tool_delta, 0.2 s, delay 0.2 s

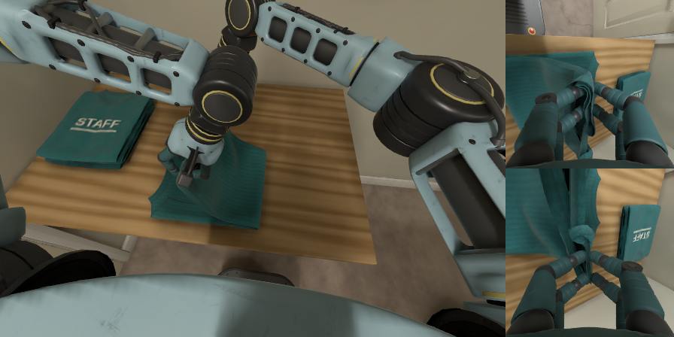R -111 338 415, -50 87 6, -86 -50 12, 0, tips 19 -10 129, 19 6 128, -19 8 129, -19 -8 129. L -139 339 219, -50 87 7, -86 -50 12, 1, tips 18 9 129, 19 -7 128, -19 -8 129, -19 8 129. Base. Head 8 58. Camera 1375, 0 85 53, 100 0 0

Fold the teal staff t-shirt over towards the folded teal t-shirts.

R501484490500500500500t500512495i500482490m500480489r500519490 L501484490500500500499t500488495i500517491m500520489r500481490 B500515501 E501500
